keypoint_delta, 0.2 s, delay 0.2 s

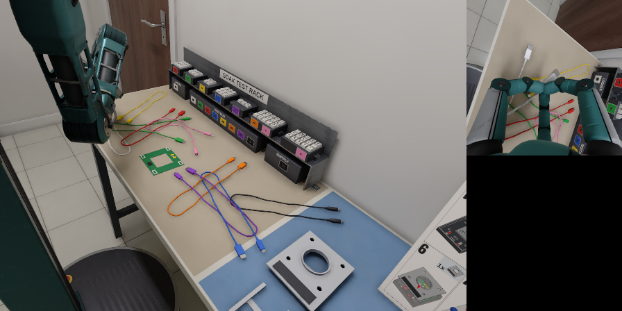R -384 450 896, -7 82 57, 82 -27 50, 0, tips 0 -9 137, 6 3 135, -8 5 137. Base. Camera 554, 6 60 80, 100 -9 0

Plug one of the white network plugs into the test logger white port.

R546467548560503495566504477t500506496i494497496m508495494 B500500500
